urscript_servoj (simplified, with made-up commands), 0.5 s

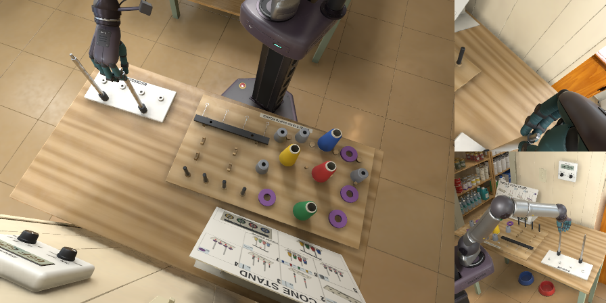R joints 57 40 47 86 0 39 -50, 598 -158 237, -1 0 -100, 90 44 -1, 6, tips 15 37 124, 21 58 125, 4 58 125, -13 53 122, -27 56 109. Torso joints 754. Base. Camera 764 361 871, -27 -20 -94, -65 76 2
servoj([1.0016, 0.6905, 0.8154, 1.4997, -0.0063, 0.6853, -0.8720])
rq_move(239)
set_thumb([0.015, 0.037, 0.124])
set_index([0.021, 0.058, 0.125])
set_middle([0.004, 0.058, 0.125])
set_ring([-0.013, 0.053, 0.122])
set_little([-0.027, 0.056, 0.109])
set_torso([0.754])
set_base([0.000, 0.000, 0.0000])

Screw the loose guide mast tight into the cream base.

servoj([0.3187, 0.4322, 0.0410, 1.6824, -0.2256, 0.3995, 0.2927])
rq_move(255)
set_thumb([0.016, 0.047, 0.121])
set_index([0.020, 0.052, 0.123])
set_middle([0.004, 0.055, 0.124])
set_base([0.000, 0.000, 0.0003])
